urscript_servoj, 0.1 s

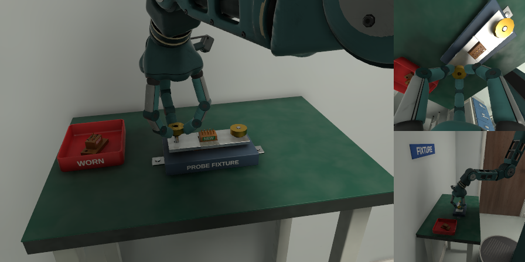R joints -56 11 85 -10 -57 -164, 332 350 70, 0 0 -100, -73 -68 0, 22, tips 0 -20 151, 17 10 151, -17 10 151. Torso joints 803. Base. Camera -102 129 326, 81 34 -48, 37 -93 -4
servoj([-0.9841, 0.1917, 1.4823, -0.1748, -0.9995, -2.8685])
rq_move(217)
set_thumb([0.000, -0.020, 0.151])
set_index([0.017, 0.010, 0.151])
set_middle([-0.017, 0.010, 0.151])
set_torso([0.803])
set_base([0.000, 0.000, 0.0000])

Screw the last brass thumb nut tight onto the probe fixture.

servoj([-0.9843, 0.1915, 1.4667, -0.1773, -0.9830, -2.8637])
rq_move(242)
set_thumb([0.000, -0.001, 0.141])
set_index([-0.004, -0.005, 0.137])
set_middle([0.003, -0.005, 0.138])
set_base([0.000, 0.000, 0.0003])
